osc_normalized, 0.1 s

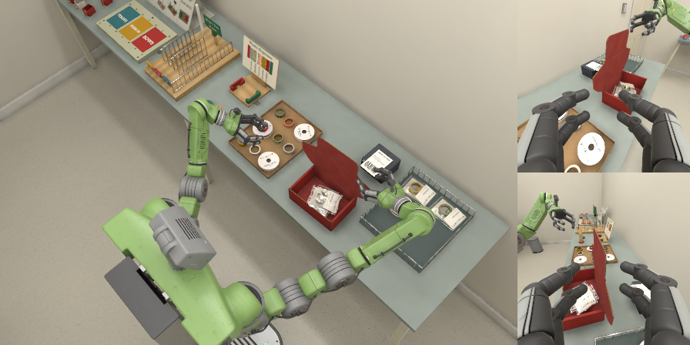R 717 -150 308, 19 93 -31, 98 -18 5, 57, tips 18 -42 147, 18 32 147, -18 32 147, -18 -34 147. L 602 299 270, 52 -74 -42, -82 -57 0, 42, tips 18 29 147, 18 -29 146, -18 -29 146, -18 29 146. Base. Camera -56 -597 1789, 30 43 -85, 73 -68 -9

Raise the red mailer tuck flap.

[0.005, 0.020, -0.008, -0.001, 0.000, 0.007, 0.26, 0.000, 0.015, 0.000, 0.000, 0.000, 0.000, 0.000, 0.000, 0.000, 0.000, 0.008, 0.000, 0.089, -0.103, 0.040, -0.014, -0.025, -0.084, 0.34, 0.000, 0.000, 0.000, 0.000, 0.000, 0.000, 0.000, 0.000, 0.000, 0.000, 0.000, 0.000, 0.000, 0.000, 0.000]
